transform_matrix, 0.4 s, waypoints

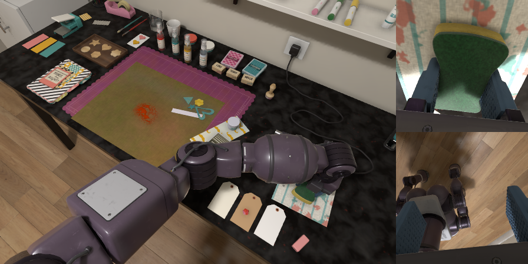R 530 -306 304, 0 0 -100, 0 -100 0, 94. L 885 379 31, 0 0 -100, 67 -75 0, 46. Camera 486 187 726, 12 54 -83, 98 -20 1
right matrix: 1.000 0.001 0.000 0.530 0.001 -1.000 0.001 -0.306 0.000 -0.001 -1.000 0.304; gripper: 0.094
left matrix: 0.746 0.666 0.004 0.885 0.666 -0.746 0.003 0.379 0.005 0.001 -1.000 0.031; gripper: 0.046

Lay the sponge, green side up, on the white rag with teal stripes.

right matrix: 1.000 0.001 0.000 0.530 0.001 -1.000 0.000 -0.306 0.000 0.000 -1.000 0.304
left matrix: 0.746 0.666 0.005 0.885 0.666 -0.746 0.002 0.380 0.005 0.002 -1.000 0.030; gripper: 0.043
